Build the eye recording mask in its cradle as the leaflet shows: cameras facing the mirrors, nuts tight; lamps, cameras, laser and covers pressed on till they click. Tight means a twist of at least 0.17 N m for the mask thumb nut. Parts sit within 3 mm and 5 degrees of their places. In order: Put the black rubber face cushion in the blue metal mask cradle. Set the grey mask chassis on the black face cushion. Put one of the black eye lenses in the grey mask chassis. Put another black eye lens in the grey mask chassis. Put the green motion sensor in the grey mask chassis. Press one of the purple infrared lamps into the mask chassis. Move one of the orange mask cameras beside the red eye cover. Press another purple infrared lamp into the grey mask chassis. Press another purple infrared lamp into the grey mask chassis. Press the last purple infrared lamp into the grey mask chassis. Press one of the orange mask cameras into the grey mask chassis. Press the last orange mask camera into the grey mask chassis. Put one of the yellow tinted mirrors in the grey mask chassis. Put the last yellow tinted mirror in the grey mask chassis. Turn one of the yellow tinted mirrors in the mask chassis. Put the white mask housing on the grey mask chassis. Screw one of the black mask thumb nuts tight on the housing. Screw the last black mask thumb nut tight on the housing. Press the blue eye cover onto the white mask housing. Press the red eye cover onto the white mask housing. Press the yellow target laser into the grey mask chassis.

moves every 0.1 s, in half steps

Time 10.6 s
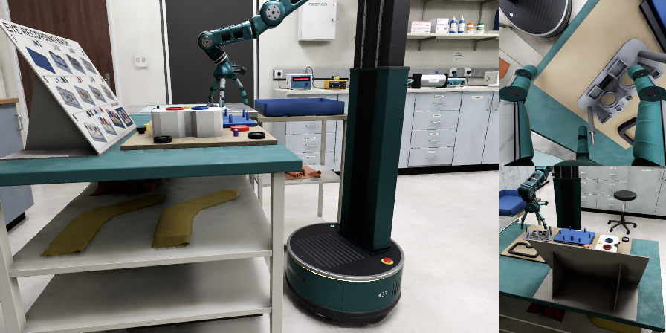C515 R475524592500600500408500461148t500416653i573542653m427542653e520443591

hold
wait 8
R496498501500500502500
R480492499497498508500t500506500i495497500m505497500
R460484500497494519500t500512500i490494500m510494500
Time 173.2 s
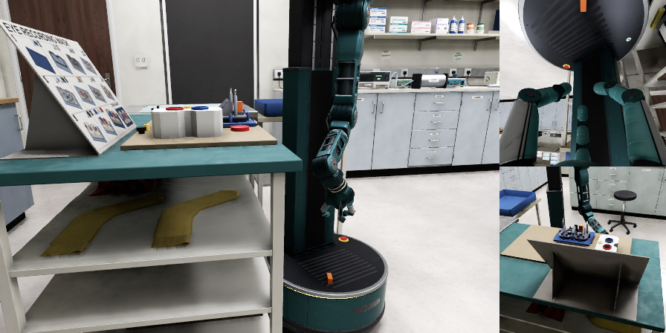C515 R576619534506574567417466545042t500471652i525515652m475515653e584536554

R500540500e500542500
R500542500e500542500
R500546500e500542498
R500544500e500542498
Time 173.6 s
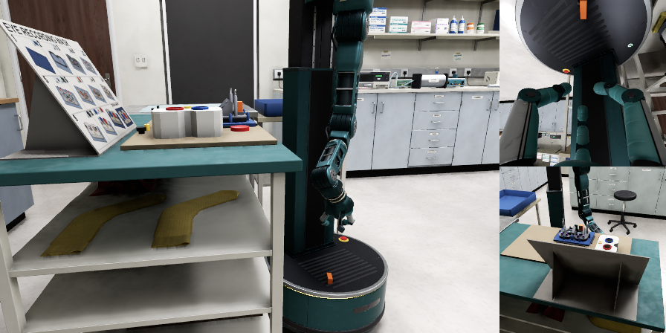C515 R576628534506574567417466545042t500471652i525515652m475515653e584545554

R500542500e500542500
R500540500e500542502
R500540500e500542502
R500542500e500542500
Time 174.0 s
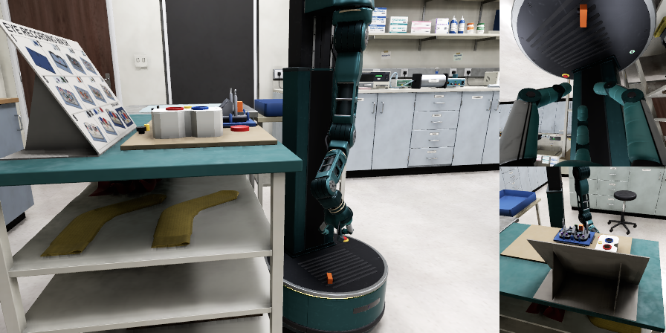C515 R576636534506574566417466545042t500471652i525515652m475515653e584553554

R500542500e500542500
R500542500e500542500
R500540500e500542502
R500542500e500542500
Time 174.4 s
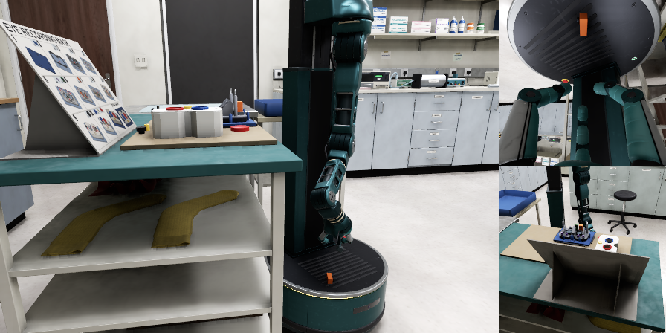C515 R576645534506574567417466545042t500471652i525515652m475515653e584562554

R500542500e500542500
R500542500e500542500
R500542500e500542500
R500540500e500542502
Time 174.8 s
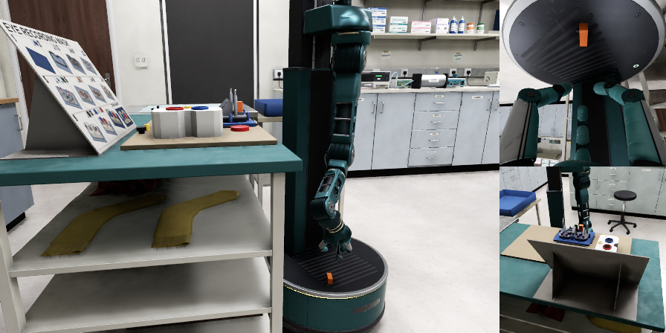C515 R576654534506574567417466545042t500471652i525515652m475515653e584571554

R500540500e500542502
R500542500e500542500
R500542500e500542500
R500540500e500542500
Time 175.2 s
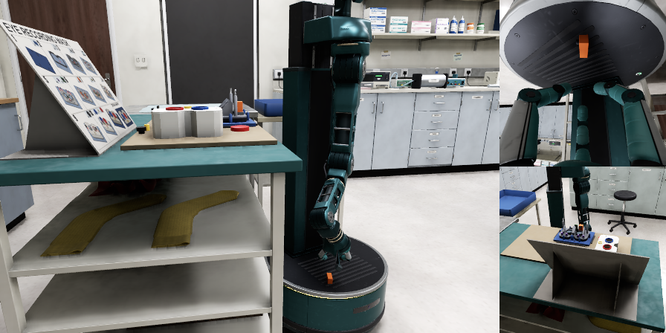C515 R576663534506574567417466545042t500471652i525515652m475515653e584580554

R500540500e500542500
R500538500e500542502
R500532500e503542506
R500526500e503536506
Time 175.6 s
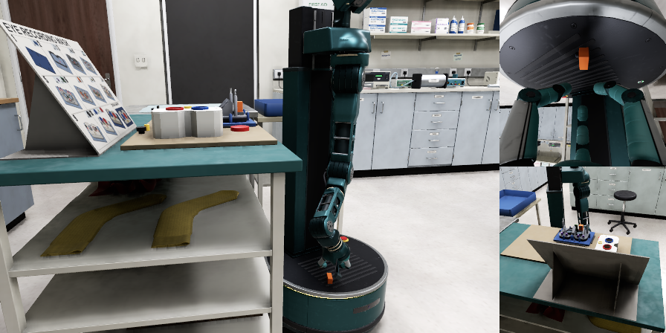C515 R576670534506574567417466545042t500471652i525515652m475515653e584589554

R500518500e500524502
R500512502e500512500
Re500504500
hold
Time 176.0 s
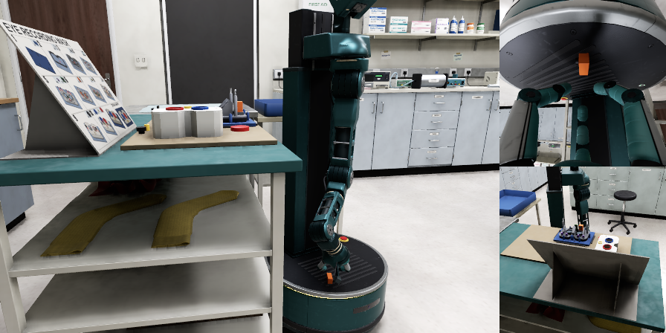C515 R576673534506574567417466545042t500471652i525515652m475515653e585592555

hold
R500520498t500502500i497498500m503498500
R500538498t500503499i495497498m505497498
R502546498t500512496i484491493m516491493
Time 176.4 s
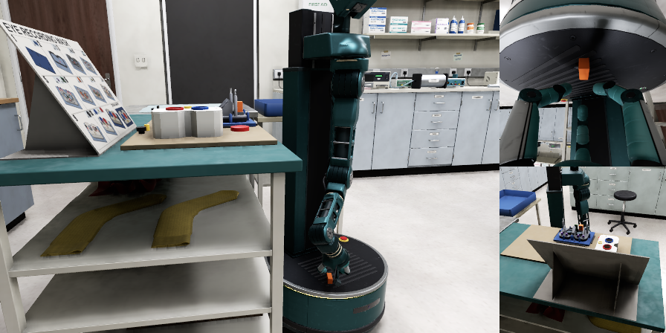C515 R576677534506574567417466545038t500472652i523513652m477513652e583592552

R501542496t500501500i499500500m501499500
R499526496t500507498i491495496m510494496
Rt500496503i507504504m493504504
hold
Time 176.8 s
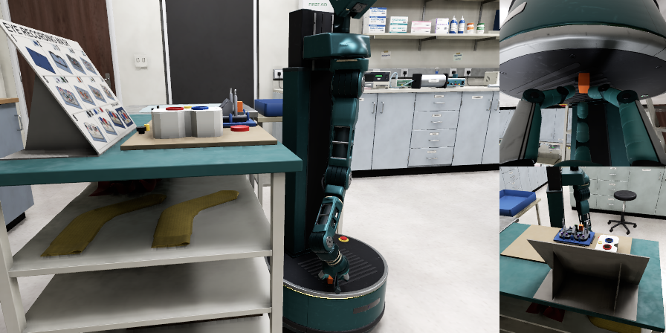C515 R576682533506574567417466545021t500478650i515509649m485509649e581591547

hold
Rt500496500i505503501m495503501
Rt500497500
hold
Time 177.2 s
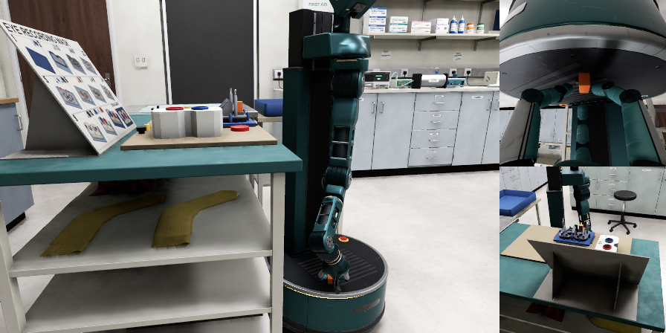C515 R576682533506574567417466545037t500473652i523513652m477513652e581591548

hold
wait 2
R500508502
R501514504
R501514504502500498500
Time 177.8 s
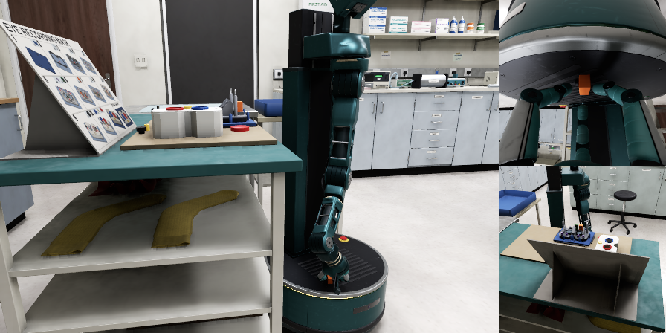C515 R576684534506574567417466545039t500472652i524514652m476514652e580591547

R500510500
R500506498
hold
hold
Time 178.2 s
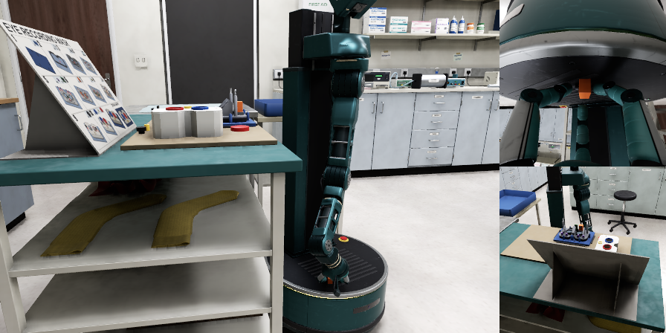C515 R576685534507574567417467545039t500472652i524514652m476514652e579590544

Rt500503500i498499500m502499500
Rt500505500i496498500m504498500
Rt500505500
Rt500505500i496498500m504497500
Rt500504500i496498500m504498500
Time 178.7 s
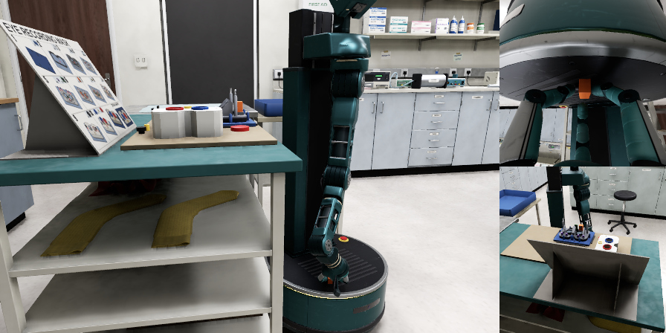C515 R576685534507574567417467545030t500477653i520512652m480512653e579590545

Rt500502499i497498499m503498499
Rt500505498i493496497m507496497
Rt500509496i488493494m510494494
Rm510494495
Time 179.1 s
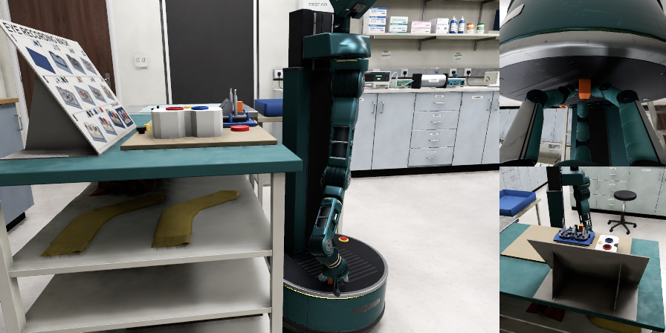C515 R576685534507574567417467545022t500479652i518511652m487508650e579590545

Rt500510496i488493495
hold
hold
Ri488493494
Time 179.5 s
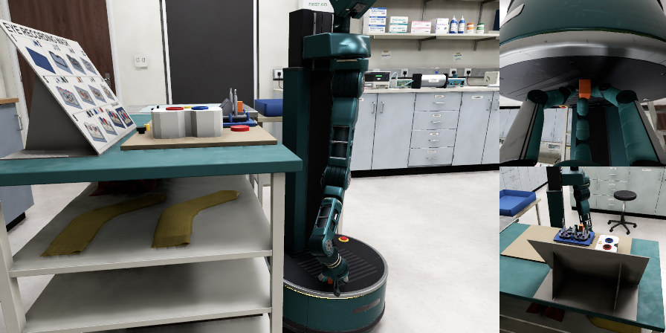C515 R576685534507574567417467545016t500480652i518510652m493504647e579590545

R500498500
R500484500
R500468502
R500462502
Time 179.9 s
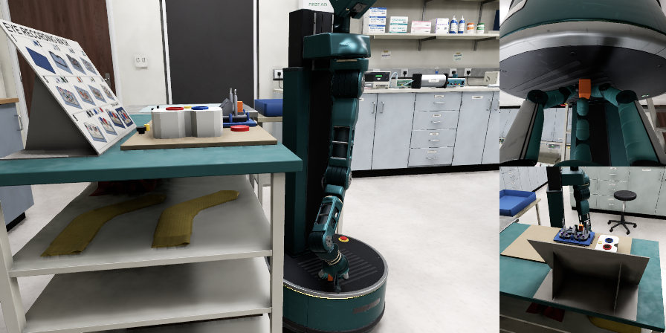C515 R576681534507574567417467545016t500480652i518510652m493504647e581591548

R500466502
R500478500
hold
hold
hold
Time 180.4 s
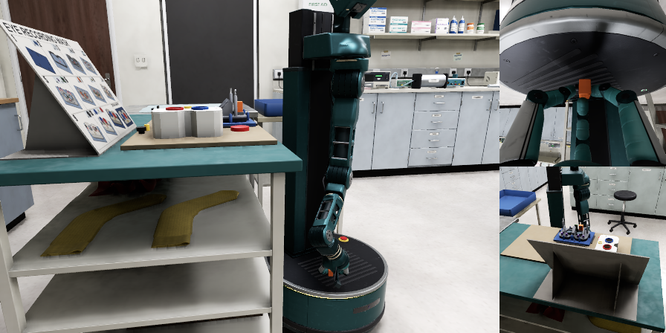C515 R576677534507574567417467545016t500480652i518510652m493504647e583592552

hold
R500496500
R500490500e502492502
R500484500e500482502
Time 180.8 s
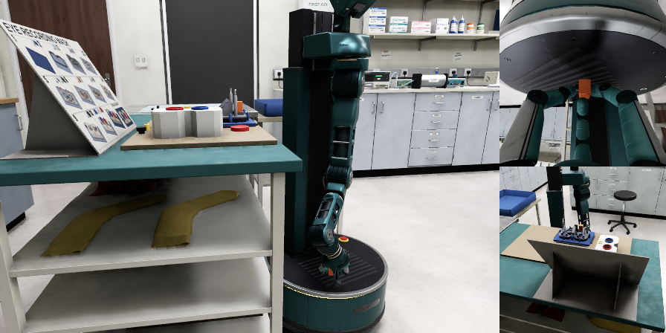C515 R576676534507574567417467545016t500480652i518510652m493504647e583591552

R500478500e500474500
R500470500e500470500
R500464500e500464502
R500458502e503460504
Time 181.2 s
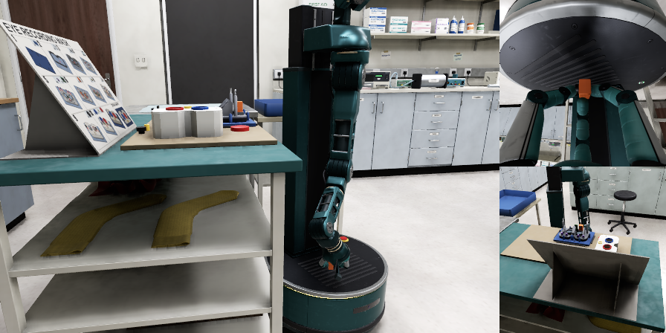C515 R576669534507574567417467545016t500480652i518510652m493504647e583585552

R500452502e503458506
R500450500e503458506
R500454500e503458504
R502458500e500458500
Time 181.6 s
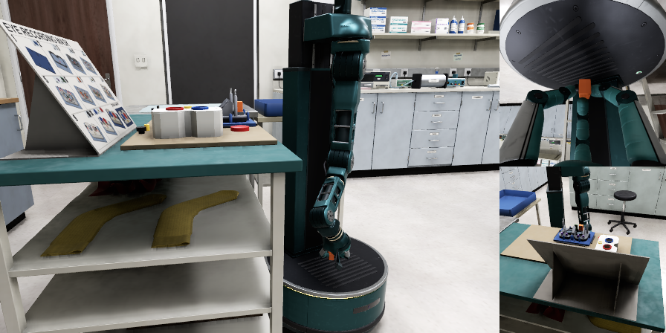C515 R576659534507574567417467545016t500480652i518510652m493504647e584577553

R500458500e500458500
R500460498e500458498
R500460500e500458500
R500458500e500458500
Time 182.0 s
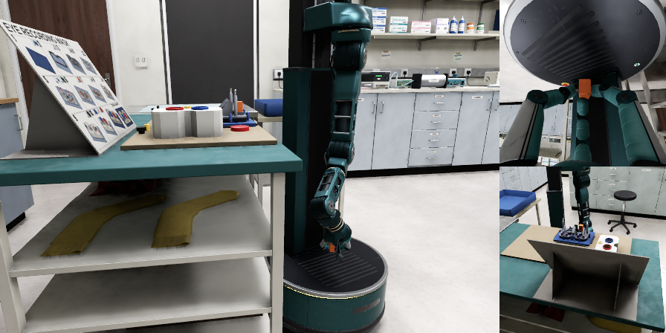C515 R576650534507574567417467545016t500480652i518510652m493504647e584568553

R500456500e500458502
R500458500e500458500
R500460500e500458500
R500460500e500458500
